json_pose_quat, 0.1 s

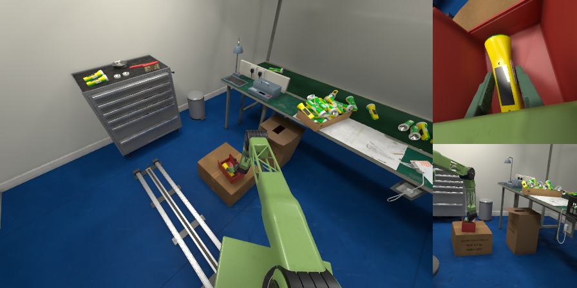R 921 303 287, 31 58 -76, 71 -67 -23, 42. Base. Camera 18 212 1597, 67 15 -73, 22 -98 0
{"arm": {"position": [0.921, 0.303, 0.287], "rotation": [0.230, -0.875, -0.336, -0.263], "gripper": 0.042}, "base": [0.000, 0.000, 0.000]}

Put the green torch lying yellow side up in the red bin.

{"arm": {"position": [0.921, 0.303, 0.293], "rotation": [0.230, -0.874, -0.336, -0.264]}}
